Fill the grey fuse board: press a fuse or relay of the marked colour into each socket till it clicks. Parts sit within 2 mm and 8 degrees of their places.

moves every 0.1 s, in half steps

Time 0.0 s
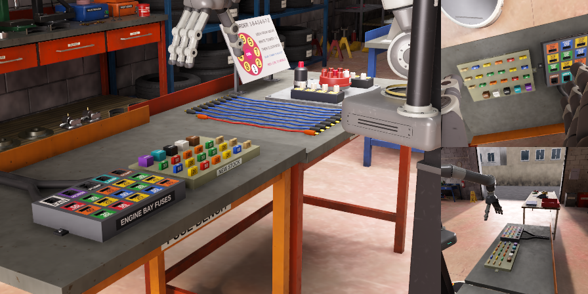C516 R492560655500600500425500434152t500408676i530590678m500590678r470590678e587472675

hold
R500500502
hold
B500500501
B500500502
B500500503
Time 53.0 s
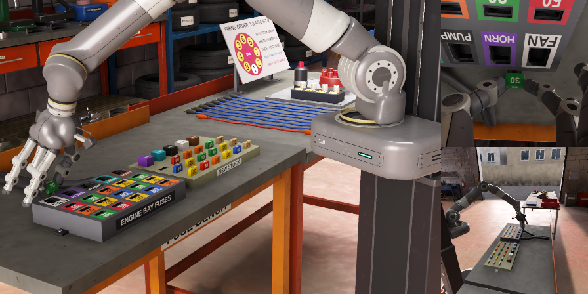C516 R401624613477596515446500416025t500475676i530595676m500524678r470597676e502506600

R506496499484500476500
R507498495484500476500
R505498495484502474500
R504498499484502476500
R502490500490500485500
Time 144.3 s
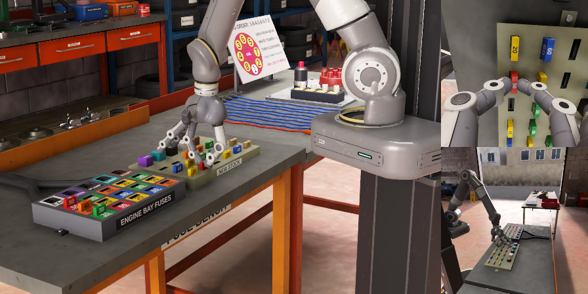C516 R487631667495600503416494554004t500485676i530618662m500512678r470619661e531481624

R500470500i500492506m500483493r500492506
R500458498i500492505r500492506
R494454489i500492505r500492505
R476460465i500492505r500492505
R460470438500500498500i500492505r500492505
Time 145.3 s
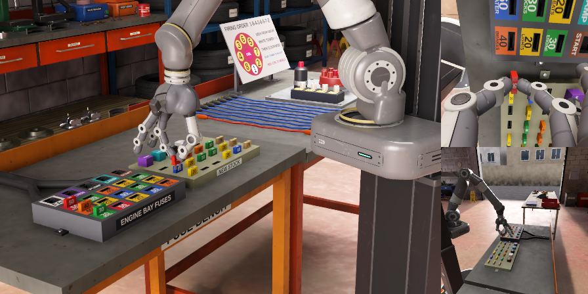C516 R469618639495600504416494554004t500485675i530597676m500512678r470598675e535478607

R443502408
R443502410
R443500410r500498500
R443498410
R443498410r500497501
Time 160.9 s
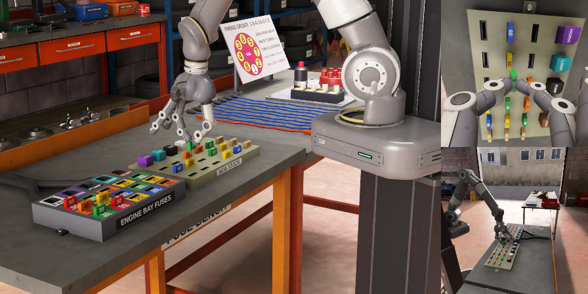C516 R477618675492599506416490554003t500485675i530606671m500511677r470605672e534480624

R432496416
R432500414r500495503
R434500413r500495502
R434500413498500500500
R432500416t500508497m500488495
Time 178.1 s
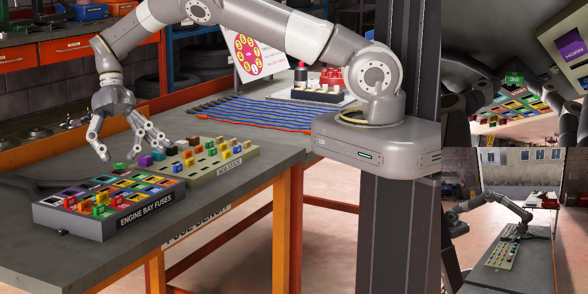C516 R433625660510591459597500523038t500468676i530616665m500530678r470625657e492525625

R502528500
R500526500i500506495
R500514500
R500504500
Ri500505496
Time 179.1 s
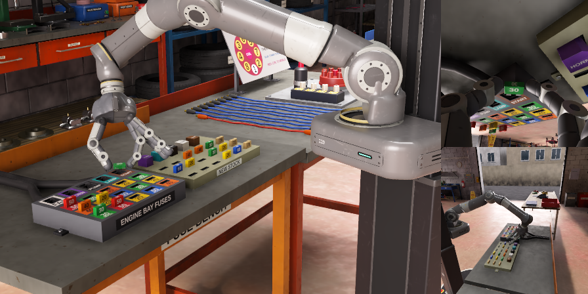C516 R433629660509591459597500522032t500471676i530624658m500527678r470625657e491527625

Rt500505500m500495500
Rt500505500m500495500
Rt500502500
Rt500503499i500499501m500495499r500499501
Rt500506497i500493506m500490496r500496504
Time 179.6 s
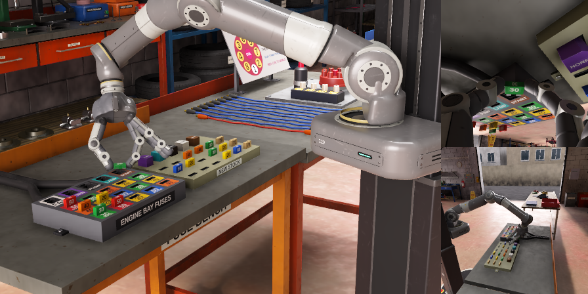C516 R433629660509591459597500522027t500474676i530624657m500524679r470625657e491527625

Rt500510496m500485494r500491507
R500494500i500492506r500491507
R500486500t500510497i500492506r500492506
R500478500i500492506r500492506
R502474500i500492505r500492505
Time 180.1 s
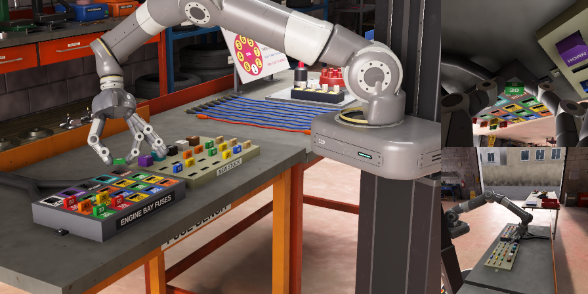C516 R433626660509591459597500522025t500475675i530612667m500523678r470612667e491526625

R502482500i500492505r500492505
R500494500i500492505r500492505
Ri500492505r500492505
Ri500492505r500492505
R500498500500502500500
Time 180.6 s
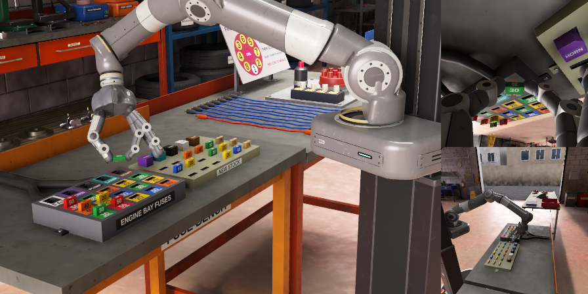C516 R433624660509591459597500522025t500475675i530600674m500523678r470601674e492524625

R502494498510510500500
R503490495521518503500
R507480491525522504500
R513474492525524504500
R525478490525524502500
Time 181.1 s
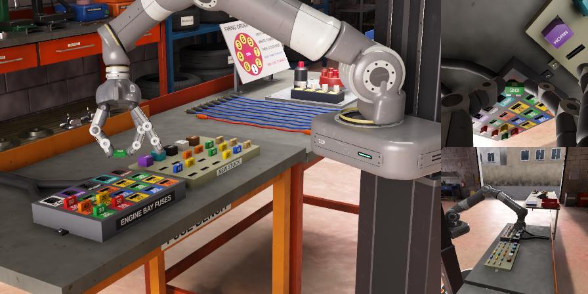C516 R435620659500597476600501503025t500475675i530598675m500523678r470599675e495515611

R534484483526522500500
R539490478526522498500
R541496479526522496500
R542500481525522494500
R541500479525522494500
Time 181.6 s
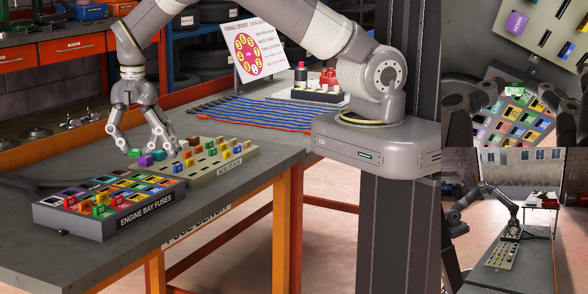C516 R446618655500600500598500481025t500475675i530598675m500523678r470599675e502508587

R541500477525522494500
R541500479525522492500
R541502479525522490500
R539504480525522490500
R539504480524522488500
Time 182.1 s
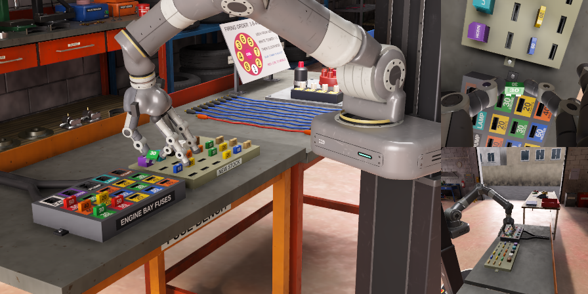C516 R458618649509597523592501460025t500475675i530598675m500523678r470599675e509514564

R538508482522524488500
R528520485522524488500
R521530491520520487500
R509530494513512490500
R504524497
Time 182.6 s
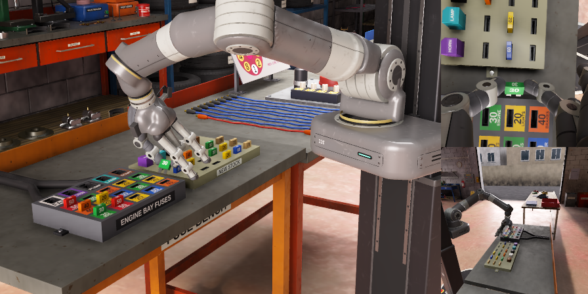C516 R464624646523590536584500445025t500475675i530598675m500523678r470599675e509531550

R502516500
R500508500
hold
hold
hold
R497500494
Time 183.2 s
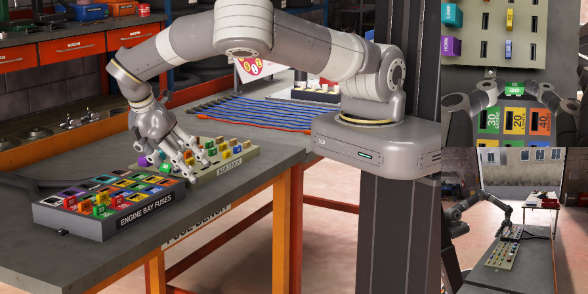C516 R464626646523591536584500446025t500475675i530598675m500523678r470599675e508532550

R494500491498500502500
R495496493491500506500
R497492494483500511500
R497492496482500513500
R497494494482500511500
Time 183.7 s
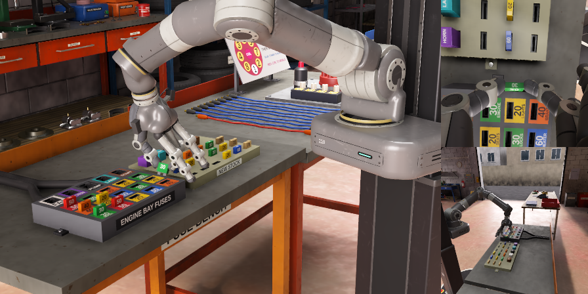C516 R463625644516596525584500446025t500475675i530598675m500523678r470599675e509525554

R495494493480500511500
R495496495480500513500
R497496496480500513500
R497496492480500513500
R497498492482500513500
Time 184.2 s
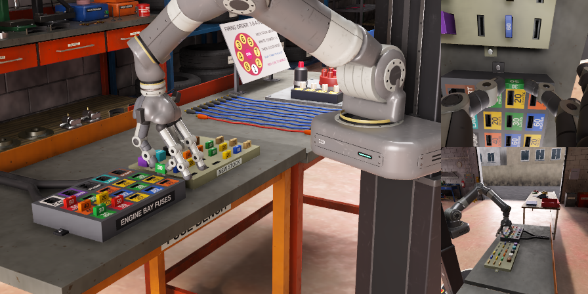C516 R461624642504600506584500446025t500475675i530598675m500523678r470599675e510514564

R497498494482500511500
R498488498
R500480502496500503500
R502484502
hold
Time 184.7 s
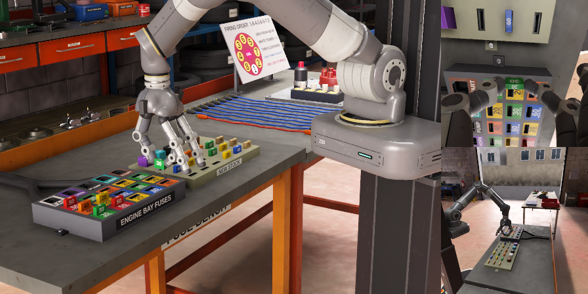C516 R461621642499600500584500446025t500475675i530598675m500523678r470599675e511508569

hold
hold
R500498498500484500500
R500496498500468500500
R500492500500464498500
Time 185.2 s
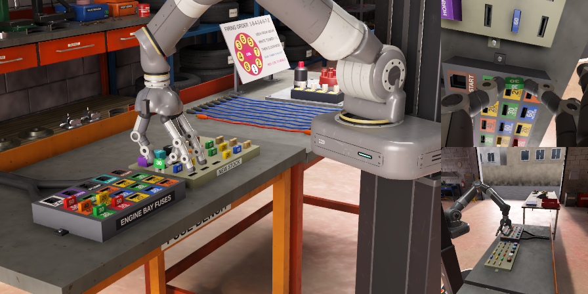C516 R461620642500600500591500460025t500475675i530598675m500523678r470599675e512506570

R498490500500464498500
R495488497500464500500
R495486495500464500500
R493486493500464500500
R491488491500464500500
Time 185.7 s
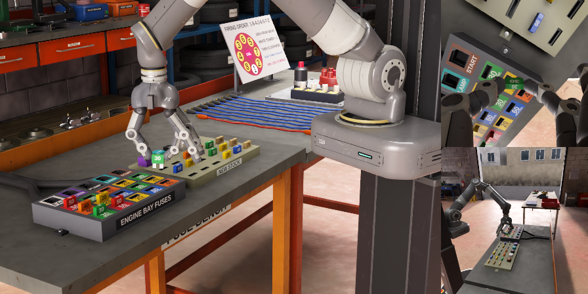C516 R459617640500600500600500494025t500475675i530598675m500523678r470599675e515500574

R488492490502464500500
R488494488502464500500
R488496486500464498500
R488498490500464498500
R488500490500466500500
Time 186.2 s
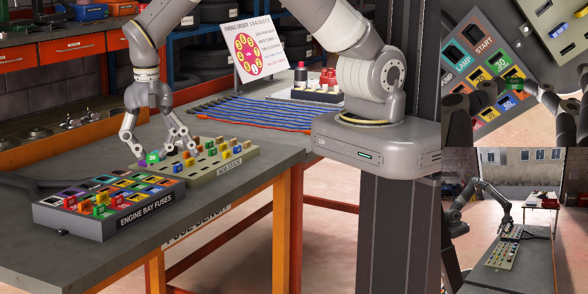C516 R456616637501600501596498529025t500475675i530598675m500523678r470599675e516497577

R488500488500466500500
R486500488500464500500
R486500488500464500500
R488500488500464500500
R488500488500464500500
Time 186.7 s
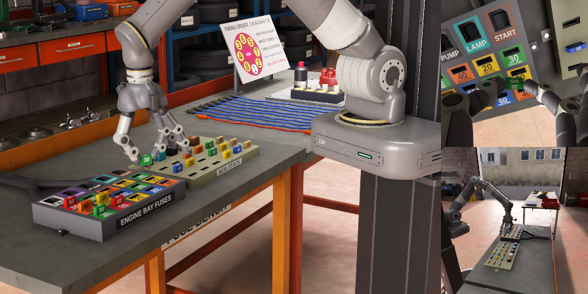C516 R452616634501600502580498561025t500475675i530598675m500523678r470599675e517495580

R488498488500464500500
R488500488500464500500
R488500488500464500500
R488500488500464500500
R488500490500464502500
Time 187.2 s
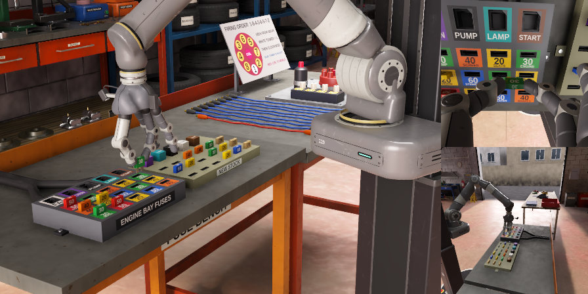C516 R449616630501600502553498585025t500475675i530598675m500523678r470599675e517494582

R486498490500464502500
R488498488500464500500
R488500488502464500500
R488500488502464500500
R488500488500464500500
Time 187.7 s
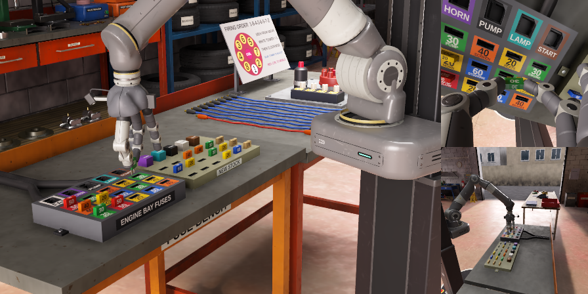C516 R445616627500600503520497598025t500475675i530598675m500523678r470599675e518493585

R488500488500464500500
R488500488500464500500
R488500488500464502500
R488500490500464502500
R488500490500464500500
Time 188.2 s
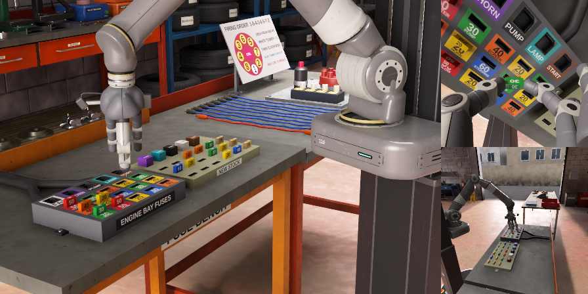C516 R442616624498600503485497599025t500475675i530598675m500523678r470599675e518492588

R486500488500466500500
R486498488500466500500
R488498488500464500500
R490500489500464502500
R488500488500464502500
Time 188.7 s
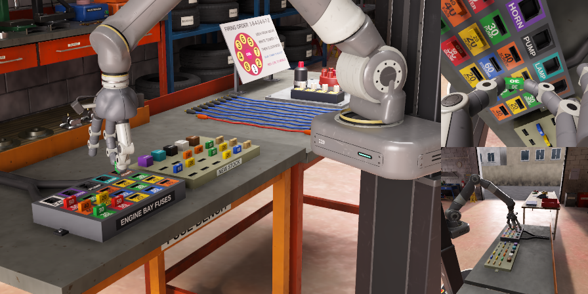C516 R438616621497600503452496587025t500475675i530598675m500523678r470599675e517491591

R488500488500464500500
R486500490500464500500
R488500488500464500500
R488500488500464502500
R488498488500464502500
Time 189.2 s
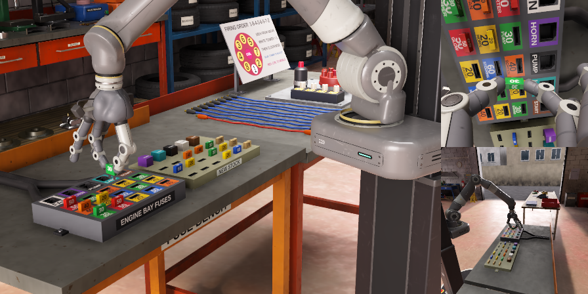C516 R434616617495600502424495565025t500475675i530598675m500523678r470599675e516492593

R488498488500464500500
R486500490500464500500
R488502490500464500500
R488500488498464500500
R488498490498468502500
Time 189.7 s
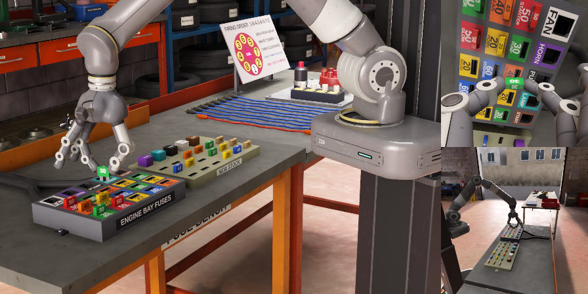C516 R431616614495600499406495534025t500475675i530598675m500523678r470599675e515492597

R493500495500480502500
hold
hold
hold
R495500495500486500500
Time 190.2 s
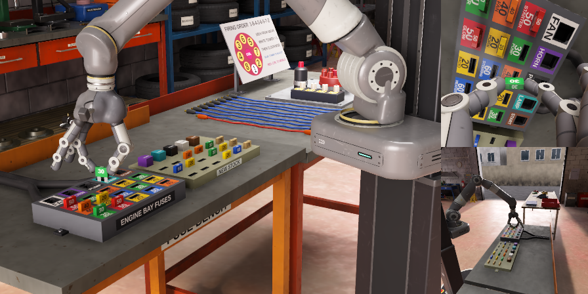C516 R430616613494600499404495527025t500475675i530598675m500523678r470599675e515492598

R488500490500468500500
R486500488500464500500
R488500490500464500500
R488500488500464500500
R486500490500464500500
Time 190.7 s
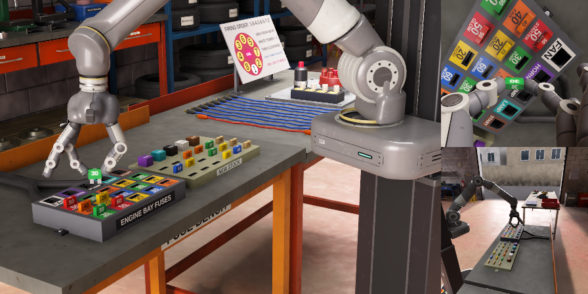C516 R426616610495600498400495492025t500475675i530598675m500523678r470599675e513494600

R488502490498464500500
R488502490498464502500
R488506490500464502500
R490510489500464500500
R491512491500464500500
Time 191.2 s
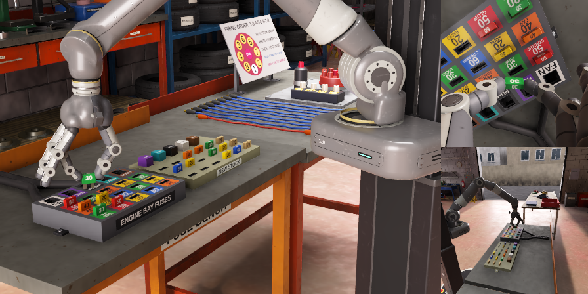C516 R423618607496600495409494458025t500475675i530598675m500523678r470599675e510496604

R493512495498464500500
R495514497498464500500
R495514497500464502500
R498512498500464502500
R500508498498464500500
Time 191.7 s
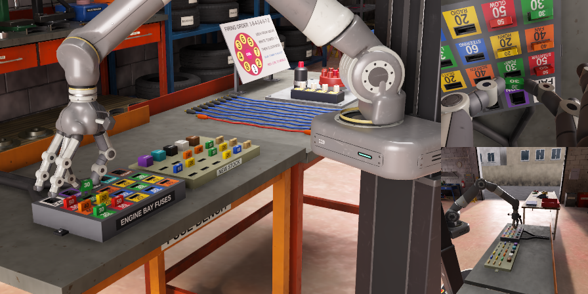C516 R422621606497600493430493429025t500475675i530598675m500523678r470599675e507499607

R500506502498464500500
R500504502500468500500
R500500500500480500500
hold
hold
hold
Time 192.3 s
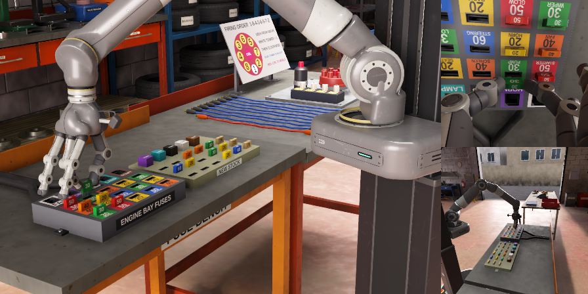C516 R422622606499600492445493417025t500475675i530598675m500523678r470599675e506500610

R504502497
R506506497
R506508497
R502512498
R500514500
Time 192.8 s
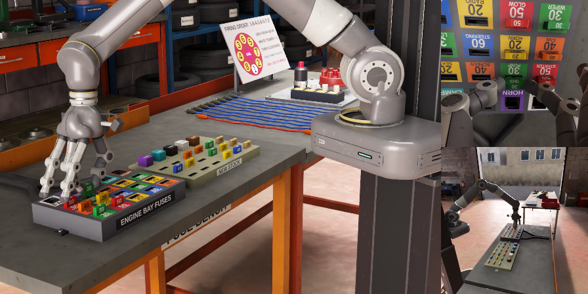C516 R423624606499600492445493417025t500475675i530598675m500523678r470599675e506500610

R500514500
R502512500
R502514500
R500512500
R500508500
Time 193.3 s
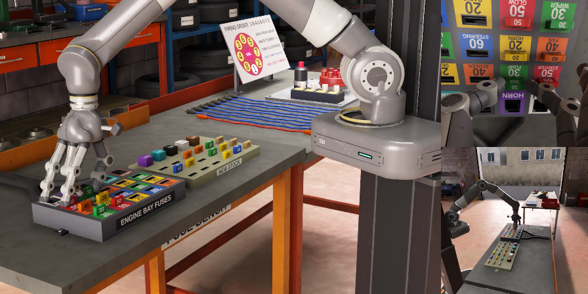C516 R423626606498600492445493417025t500475675i530598675m500523677r470599675e505501610

hold
hold
R502504500
R502500500
R502502502
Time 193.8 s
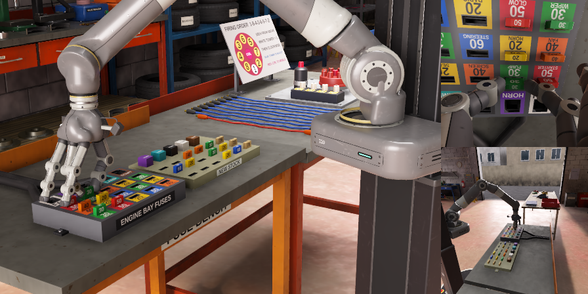C516 R423626606498600492445493417025t500475675i530598675m500523677r470599675e506501610

R502504502
R502506500
R500508500
hold
hold
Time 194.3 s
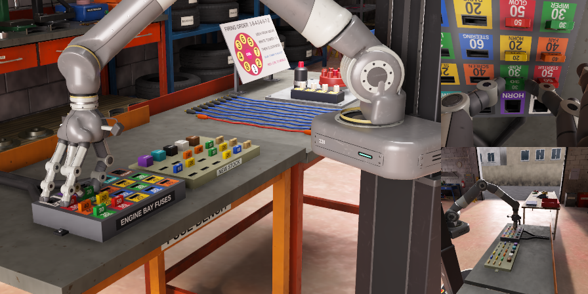C516 R423626606498600492445493417025t500475675i530598675m500523677r470599675e505501610

R502502500
R502496502
hold
R500500502
R500502500
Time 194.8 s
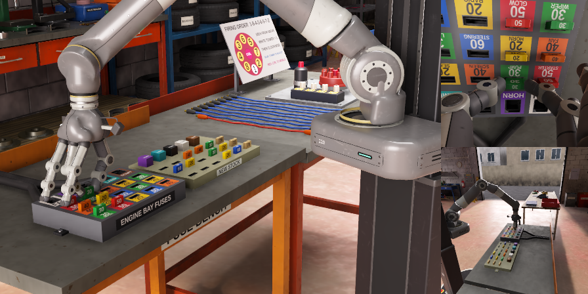C516 R423625606499600492445493417025t500475675i530598675m500524677r470599675e506501610

R500506500
R500508500
R502508500
hold
hold
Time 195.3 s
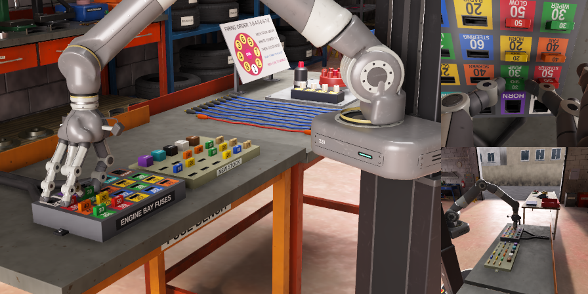C516 R423626606498600492445493417025t500475675i530598675m500524677r470599675e506501610

R500508500
hold
hold
R502500500
R502496502
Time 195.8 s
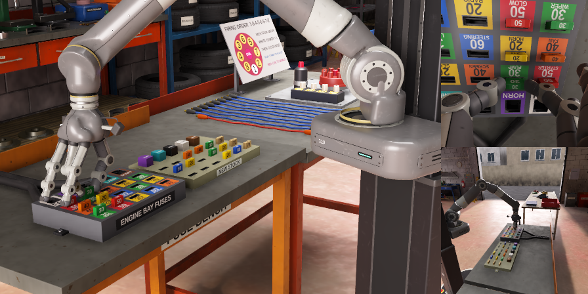C516 R423625606498600492445493417025t500475675i530598675m500524677r470599675e506501610

R502498502
hold
R502502500
R500506500
R500508502
hold
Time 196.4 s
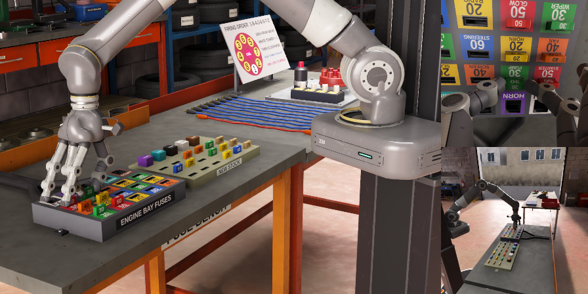C516 R423626606498600492445493417025t500475675i530598675m500524677r470599675e506501611

R502508500
R502508500
hold
hold
R500506500t500504499m500492498
R498504500t500499500m500499500
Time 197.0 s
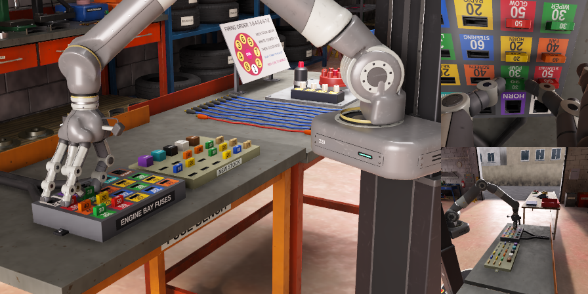C516 R423626606498600492445493417025t500475675i530598675m500524677r470599675e506501611

Rt500498500m500501500
R498502498t500497500m500503500
R500498498t500498500
R500494500m500501500
R500492500502500500500
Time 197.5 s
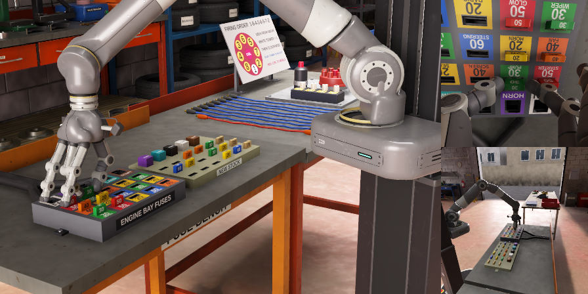C516 R423626606499600492445493417031t500472675i530598675m500527677r470599675e506501610

R500490500504500499500t500498500i500513492r500513492
R500480498504500501500i500516490m500501500r500515491
R498472500504500501500i500516490r500516490
R498478502504500501500i500515489m500501501r500514490
R496490501504500499500i500511491r500510492
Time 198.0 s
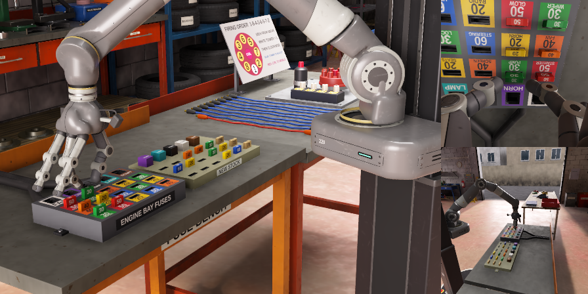C516 R423620606498600496445496416033t500471676i530616665m500527677r470616665e508498608

Rt500499500i500508493r500507494
Ri500505496r500505495
hold
hold
R500500500500516502500t500504500m500495500
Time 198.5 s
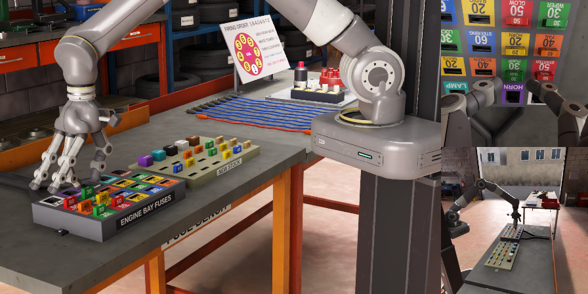C516 R422620606498600497445497416035t500470676i530625657m500528678r470620661e507499608

R500500500500530502500
R500498500500536500500t500504500m500495500
R500500500500538500500t500504500m500495500
R500500500498536500500t500504500
R502500500498536500500t500503499m500495498
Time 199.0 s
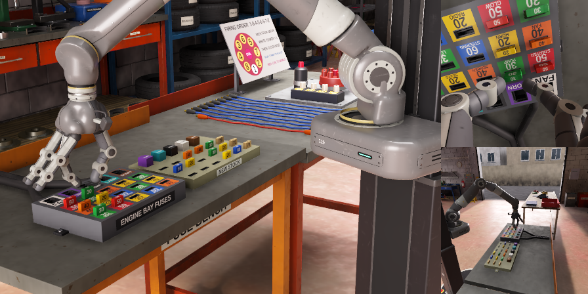C516 R422620606497600498421496439023t500475676i530624657m500521678r470619662e508498605

R502500500500536500500t500513495i500497502m500479491r500502498
R500500500500536500500t500503499i500499500m500494498r500505496
R500500500500536502500t500511497i500498502m500484494r500502498
R500500500500536502500t500496503i500503498m500512505r500505496
R500500500500536500500r500505496
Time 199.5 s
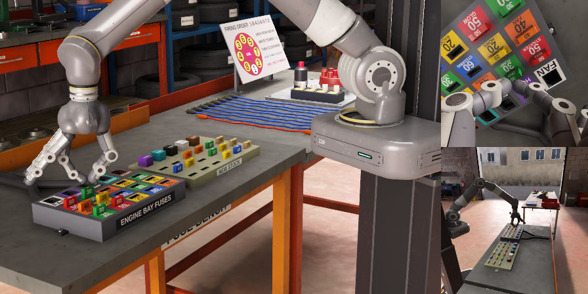C516 R422620606495600499404495471000t500484673i530624658m500507673r470619662e509498601

R500500498500536500500r500505496
R500500500500536500500r500504496
R502500500500536500500
R500500500500536502500r500502498
R500500500500534502500r500504496
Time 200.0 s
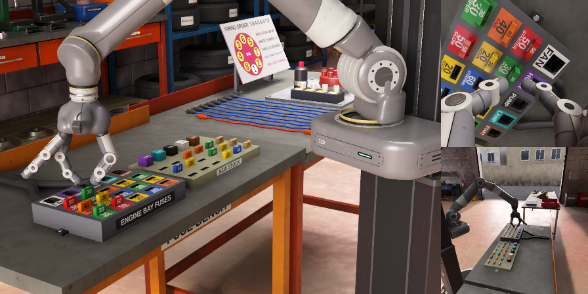C516 R422620606495600501400495506018t500478676i530623658m500520678r470621660e509498596

R500498500500536500500r500503497
R500500500500536500500r500504496
R500500500500536500500
R502500498500536500500r500503497
R500500500502536502500
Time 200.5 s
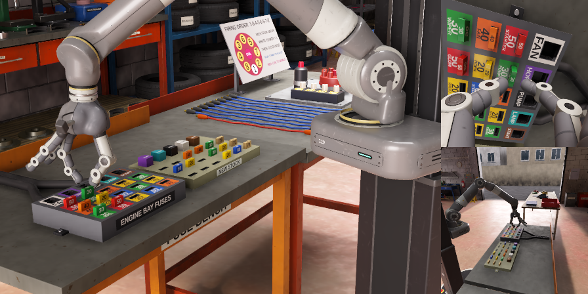C516 R422620606495600502409495541018t500478676i530623658m500520678r470621660e509499592

R500502500502532500500
R500504500500520500500
R500508500r500503497
R500516500
R500522498
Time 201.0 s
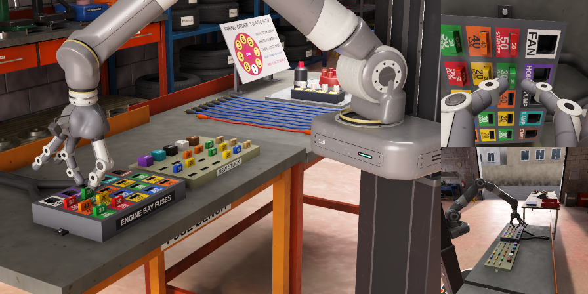C516 R422622606495600504417494555018t500478676i530623658m500520678r470619662e508501589

R500518500r500503497
R502510500r500503497
Rr500503497
R500500500r500503497
hold
hold
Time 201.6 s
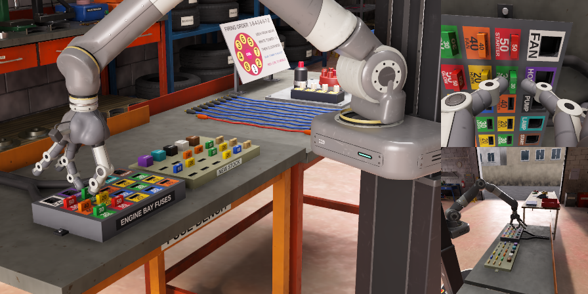C516 R422625606495600504416494555018t500478676i530623658m500520678r470616665e507502589

R500500502t500504500m500496500r500509492
R502500502t500505500m500495500r500509492
R502500502t500505500m500495500
Rt500505500m500495500
Rt500505500m500495500
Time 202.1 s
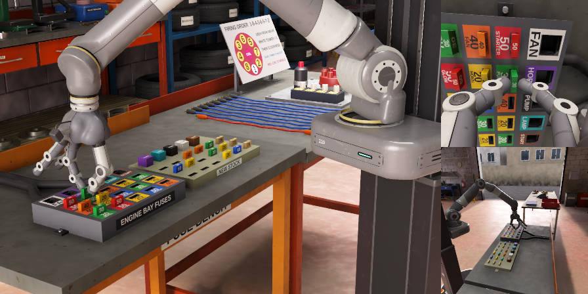C516 R423625606495600504416494555008t500483676i530623658m500514678r470620661e507502589

Rt500505500m500495500
Rt500506497i500501499m500491496r500504496
Rt500519490i500498502m500470484r500501499
Rt500531481i500494505m500454468r500498502
R500502500t500535478i500491507m500450463r500495504
